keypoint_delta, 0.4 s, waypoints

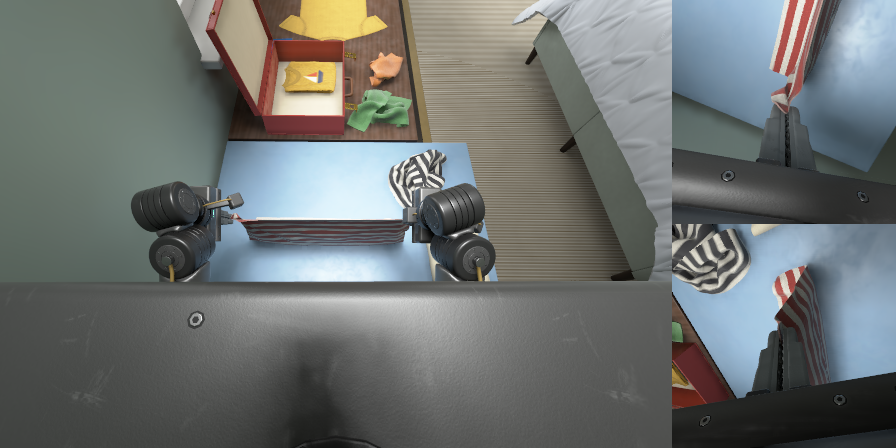R 181 599 277, -5 94 34, -2 34 -94, 2. L -261 599 279, 8 94 33, 3 33 -94, 2. Base. Head 0 66. Camera 1617, 0 91 41, 100 0 0

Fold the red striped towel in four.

R500532472499510474500504482 L500533473499503482499509474 B500500500
